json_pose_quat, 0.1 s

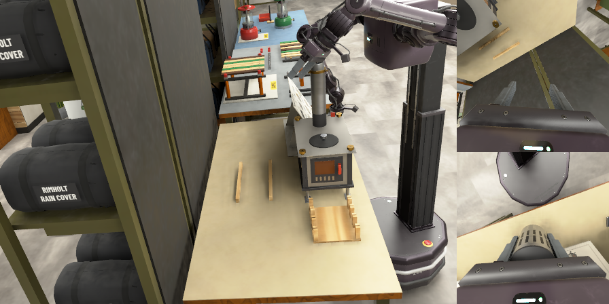R 235 -162 32, 0 0 -100, 49 87 0, 59. L 574 328 566, 63 -23 -74, 64 69 33, 70. Base. Camera 980 1650 1061, -9 -87 -48, -97 18 -14
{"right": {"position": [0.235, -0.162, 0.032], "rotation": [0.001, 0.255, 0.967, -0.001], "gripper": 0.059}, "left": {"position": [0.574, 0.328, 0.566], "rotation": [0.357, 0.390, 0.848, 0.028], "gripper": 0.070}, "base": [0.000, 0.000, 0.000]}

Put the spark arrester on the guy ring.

{"right": {"position": [0.237, -0.162, 0.071], "rotation": [0.000, 0.246, 0.969, -0.001], "gripper": 0.049}, "left": {"position": [0.573, 0.329, 0.566]}}
